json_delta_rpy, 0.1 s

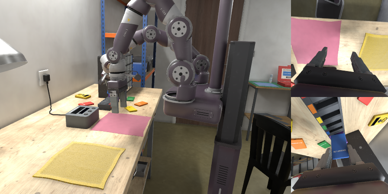R 572 -95 283, 28 -62 -73, 96 21 19, 51. L 304 254 279, -8 -1 -100, -13 99 0, 76. Base. Camera -132 966 562, 39 -88 -27, -91 -41 4

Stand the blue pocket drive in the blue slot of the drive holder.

{"right": {"position": {"x": 0.4, "y": -0.9, "z": -1.1}, "rotation": {"roll": -0.1, "pitch": 0.2, "yaw": 0.0}, "grip": 0.44}}
